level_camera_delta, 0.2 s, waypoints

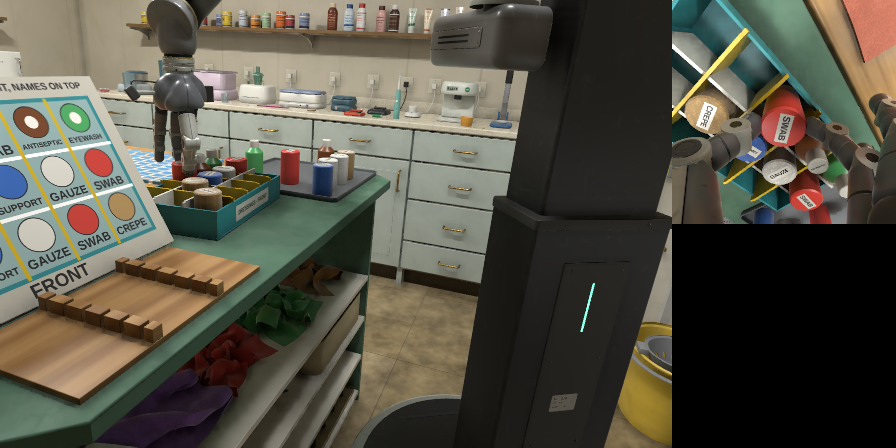R -303 211 962, 0 100 0, -51 0 86, 41, tips 0 -34 175, 30 95 176, 0 31 177, -30 96 176. Base. Camera 1109, 2 33 95, 100 -5 0

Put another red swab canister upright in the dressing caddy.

R499506499500500501485t500522493i500500500m500466487r500500500 B500500500
